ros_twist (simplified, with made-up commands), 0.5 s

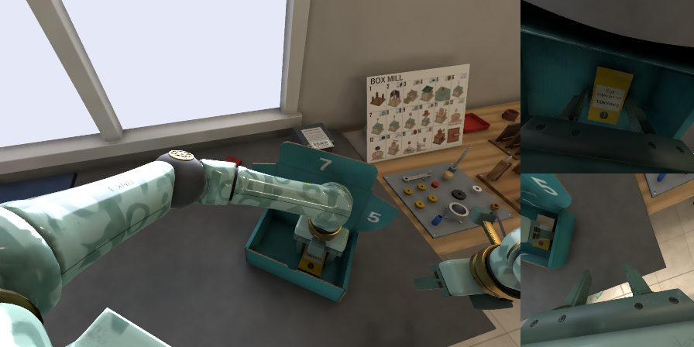R 432 -193 151, 24 12 -96, 50 -87 1, 57. L 459 34 23, 0 1 -100, 1 -100 -1, 66. Base. Head 25 46. Camera 128 33 629, 63 29 -72, 42 -91 0

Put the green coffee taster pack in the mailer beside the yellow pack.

right_twist: {linear: {x: 0.000, y: 0.000, z: 0.000}, angular: {x: 0.00, y: 0.00, z: 0.00}}
right_gripper: {position: 0.057}
left_twist: {linear: {x: -0.011, y: 0.022, z: 0.145}, angular: {x: 0.00, y: 0.00, z: 0.00}}
left_gripper: {position: 0.066}
cmd_vel: {linear: {x: 0.000, y: 0.000}, angular: {z: 0.000}}
head: {pan: 0.00, tilt: 0.00}
